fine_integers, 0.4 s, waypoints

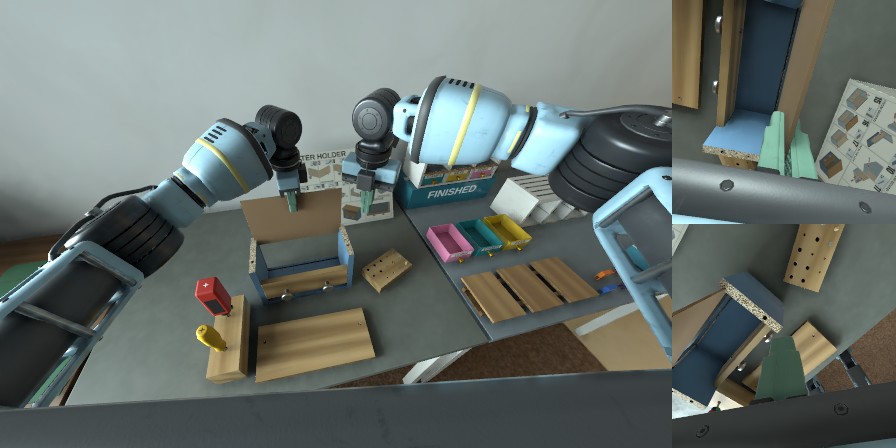R 525 -98 1080, 0 0 -100, -43 -90 0, 0. L 586 86 1040, 0 0 -100, 99 17 0, 2. Base. Head -3 45. Camera 122 -4 1425, 71 -4 -70, -5 -100 0
52505,-9751,108043,30612,-6965,56,0,58598,8567,104021,20208,23998,-33,249,0,0,0,-520,7781

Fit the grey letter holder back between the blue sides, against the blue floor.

52497,-9747,108041,30611,-6966,56,47,58523,8549,95739,20315,24122,-236,0,0,7,3,-516,7782
